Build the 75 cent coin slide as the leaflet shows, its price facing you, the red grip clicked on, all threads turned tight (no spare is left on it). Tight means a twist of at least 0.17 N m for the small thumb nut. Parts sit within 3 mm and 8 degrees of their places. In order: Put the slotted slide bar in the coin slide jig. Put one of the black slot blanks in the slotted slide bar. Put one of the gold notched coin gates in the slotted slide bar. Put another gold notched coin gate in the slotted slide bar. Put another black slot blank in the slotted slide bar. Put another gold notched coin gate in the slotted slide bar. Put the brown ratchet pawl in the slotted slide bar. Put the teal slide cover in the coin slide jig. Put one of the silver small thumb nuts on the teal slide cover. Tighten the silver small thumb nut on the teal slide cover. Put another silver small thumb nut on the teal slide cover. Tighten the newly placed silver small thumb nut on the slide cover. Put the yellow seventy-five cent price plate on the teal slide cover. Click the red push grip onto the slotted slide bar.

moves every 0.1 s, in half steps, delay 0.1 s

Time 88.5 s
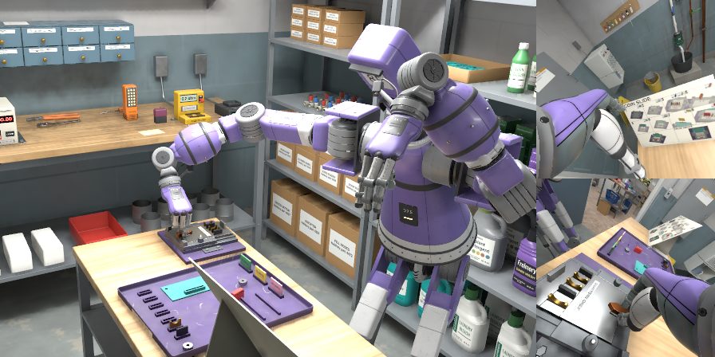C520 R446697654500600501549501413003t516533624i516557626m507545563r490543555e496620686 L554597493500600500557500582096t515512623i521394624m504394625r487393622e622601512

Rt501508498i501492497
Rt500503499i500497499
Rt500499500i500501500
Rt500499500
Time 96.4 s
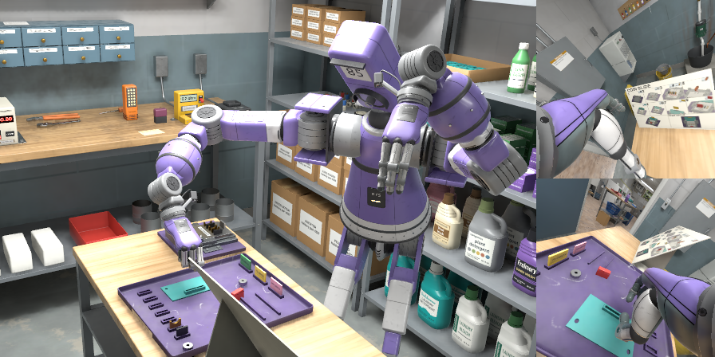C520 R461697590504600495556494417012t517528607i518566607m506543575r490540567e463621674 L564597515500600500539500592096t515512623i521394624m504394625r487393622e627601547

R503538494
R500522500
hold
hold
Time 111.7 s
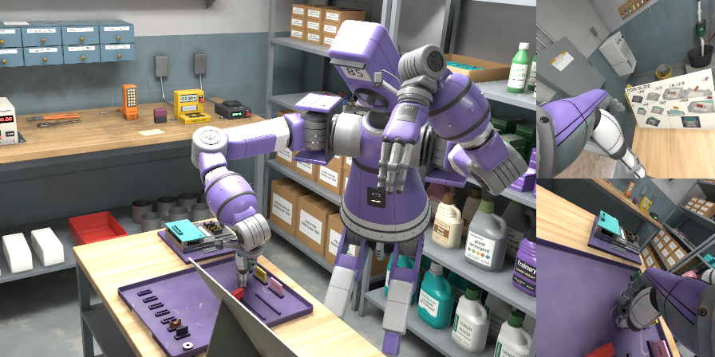C520 R494705601500600500493500600017t515529625i524561626m506562626r490540566e468624631 L564597515500600500539500592096t515512623i521394624m504394625r487393622e627601547

Rm500495498
Rr500500497
Rt502511497r500500497
hold
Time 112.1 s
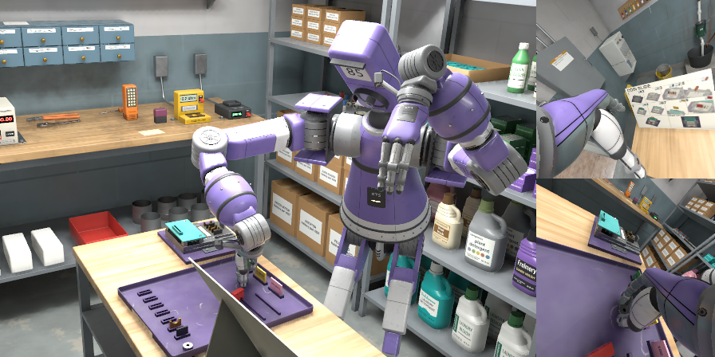C520 R494705601500600500493500600015t515532624i524560626m506562625r490540562e468624631 L564597515500600500539500592096t515512623i521394624m504394625r487393622e627601547

Rr500500497
R500498500
R500486500r500501497
R500468500
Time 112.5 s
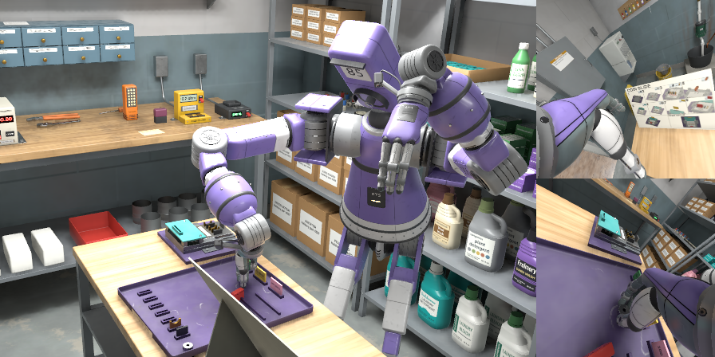C520 R494705601500600501493499600015t515532624i524560626m506562625r490541559e468624631 L564597515500600500539500592096t515512623i521394624m504394625r487393622e627601547

R497442502
R487424510500506500500i498493498r500501499e488460527
R457430530500520500500
R428452556500536500500t502513496m500494497r500501499
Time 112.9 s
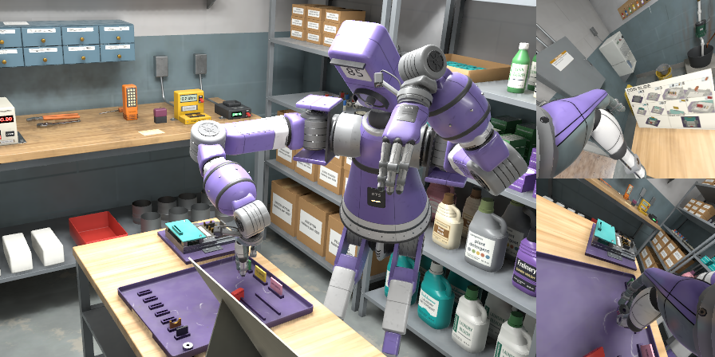C520 R492692602500600500496500600015t515532624i524560626m506562625r490542557e465617638 L565597515500600500539500592096t515512623i521394624m504394625r487393622e627601547

R415474574500540500500t503515495i498492497m500493497r500501499
R417484585500538500500i498491497
R430490596502540499500t502513496i499492497m500494498
R440494602502542499500t501514496
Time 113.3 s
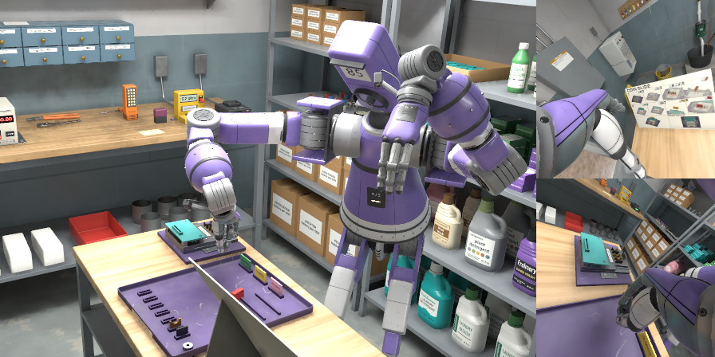C520 R475687618500600499524500597014t516532624i524560626m506562625r490543556e462617663 L564597515500600500539500592096t515512623i521394624m504394625r487393622e627601547

R446494605501544502500t501515496i499491497
R451496598501542502500t502516495i498491497m499493497
R461498581501536502500
R470504565502530499500t502513496i498492498m500494498
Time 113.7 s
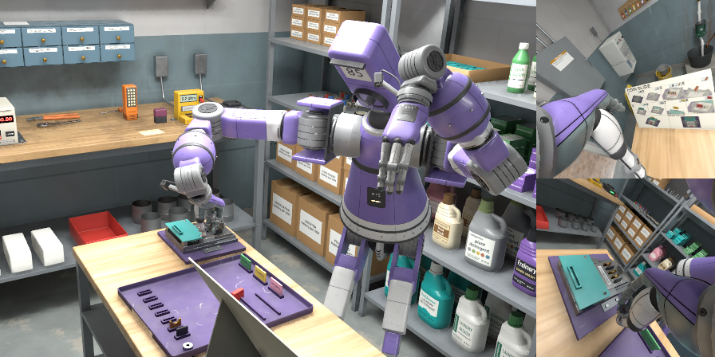C520 R466686636500600499549500587014t515532624i525560625m506562625r490543556e464618681 L564597516500600500539500592096t515512623i521394624m504394625r487393622e627601547

R481512540500518500500t502514496
R489518522500510500500
R496512509501504502500t502511497i498493497m500495498
hold
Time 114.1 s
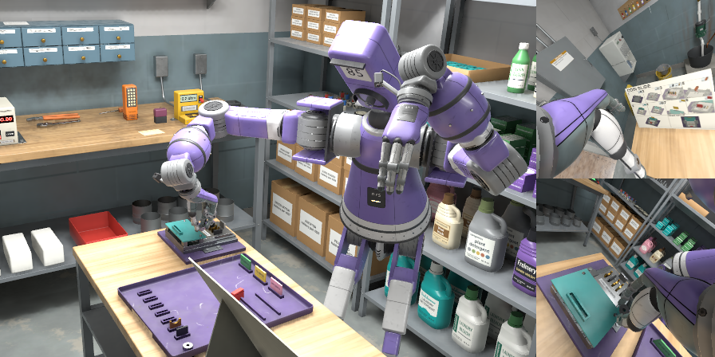C520 R461688646501600500562500578014t515532624i524560626m507562625r490543556e467619690 L564597515500600500539500592096t515512623i521394624m504394625r487393622e627601547

hold
Ri499493498
hold
hold
